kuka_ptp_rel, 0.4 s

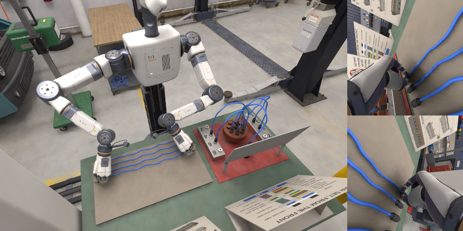R joints 85 76 -119 112 22 -63 63, 485 -479 30, -5 -50 -87, 100 -10 0, 2, tips 15 35 124, 18 59 126, 6 44 66, -10 40 58, -21 40 53. L joints 55 3 -81 88 9 -107 57, 528 -16 30, 4 50 -86, -100 8 0, 1, tips 15 -36 124, 15 -60 126, 7 -44 67, -10 -40 59, -21 -40 53. Torso joints 788. Base. Camera 1010 -290 902, -63 26 -73, 41 91 -4

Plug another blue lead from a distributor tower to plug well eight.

R: PTP_REL {A1 2.59, A2 8.85, A3 2.82, A4 9.39, A5 4.09, A6 0.25, A7 -3.42}
R: GRIP(0.0)
R: SET_thumb({thumb_x -1.1, thumb_y -11.1, thumb_z 5.1})
R: SET_index({index_x -2.2, index_y 10.6, index_z 5.2})
R: SET_middle({middle_x 0.0, middle_y 1.1, middle_z -1.8})
R: SET_little({little_x -0.3, little_y 1.0, little_z -0.8})
L: PTP_REL {A1 -1.51, A2 5.09, A3 4.05, A4 13.92, A5 1.42, A6 -5.15, A7 1.85}
L: GRIP(0.0)
L: SET_thumb({thumb_x -1.9, thumb_y 13.2, thumb_z 7.0})
L: SET_index({index_x -3.8, index_y -13.9, index_z 8.6})
L: SET_middle({middle_x 0.1, middle_y -0.1, middle_z -2.4})
L: SET_ring({ring_x 0.1, ring_y -0.7, ring_z -1.3})
L: SET_little({little_x -0.2, little_y -0.3, little_z -1.1})
